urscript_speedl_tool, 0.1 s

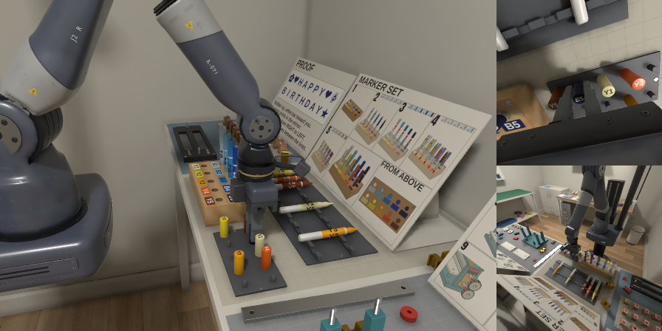R 18 411 611, -1 100 -1, 29 0 -96, 17. Base. Camera 441, 1 41 91, 100 -2 0

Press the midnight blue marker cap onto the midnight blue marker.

speedl(in_tool([0.000, 0.000, 0.000, 0.00, 0.00, 0.00]), a=5)
rq_move(254)
set_base([0.000, 0.000, 0.00])
